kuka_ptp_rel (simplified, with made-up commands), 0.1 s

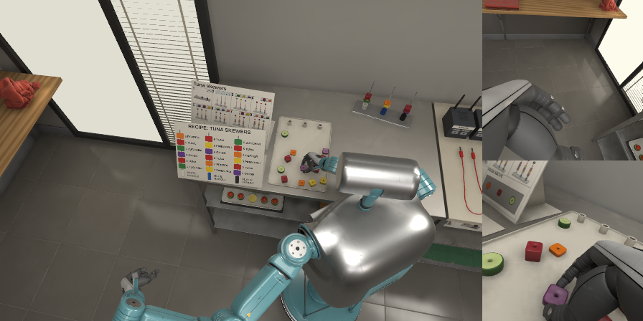R joints 17 22 -39 117 0 -74 77, 461 -96 19, 17 42 -89, 92 -38 -1, 15, tips 16 26 124, 16 67 125, 6 44 68. L joints 110 115 -68 70 102 -96 36, 218 684 340, 37 -64 -67, -52 -74 42, 36, tips 15 -21 125, 21 -72 126, 4 -72 125. Torso joints 353. Base. Camera -176 470 1433, 49 -19 -85, -45 -89 -6

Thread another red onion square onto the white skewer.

R: PTP_REL {A1 0.78, A2 0.59, A3 0.63, A4 1.56, A5 1.33, A6 -1.76, A7 -0.36}
R: GRIP(0.0)
